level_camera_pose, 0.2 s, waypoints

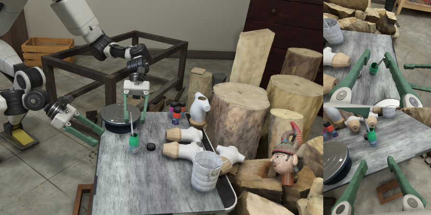R -202 592 799, 85 52 -10, -12 0 -99, 60. L -59 500 797, 4 48 -87, -100 1 -4, 40. Camera 646, 4 49 87, 100 -8 0
R449648450585552490488500401060 L485625449504548413400501496040

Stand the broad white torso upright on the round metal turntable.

L485624451503548413400501497040
